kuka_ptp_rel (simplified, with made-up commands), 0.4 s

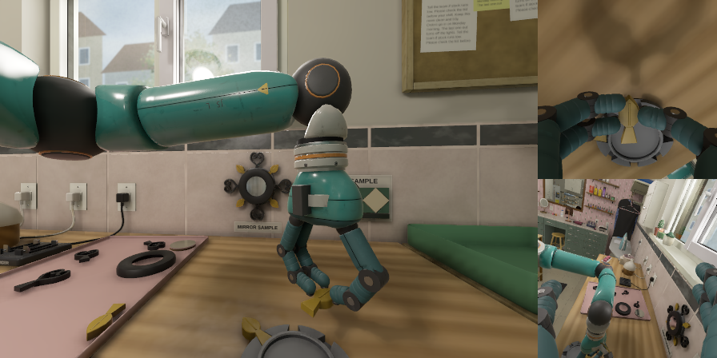R joints 80 60 15 92 130 -85 54, 427 -205 1363, 5 100 -7, 95 -2 32, 126, tips 0 -75 146, 12 74 147, -12 74 147. L joints 100 33 -67 103 -96 93 -45, 419 -32 903, 3 -4 -100, -71 -70 1, 12, tips 0 18 130, 12 -10 131, -12 -13 131. Torso joints 431. Base. Head 6 0. Camera 192 9 1039, 99 11 0, 11 -99 0

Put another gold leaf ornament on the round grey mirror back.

R: PTP_REL {A1 -0.09, A2 0.02, A3 0.11, A4 -0.06, A5 0.06, A6 -0.07, A7 -0.06}
L: PTP_REL {A1 -0.68, A2 -3.13, A3 -1.54, A4 -3.65, A5 -0.48, A6 -0.46, A7 1.52}
L: GRIP(0.0)
L: SET_thumb({thumb_x 0.0, thumb_y 1.0, thumb_z 0.3})
L: SET_index({index_x 0.0, index_y -1.4, index_z 1.0})
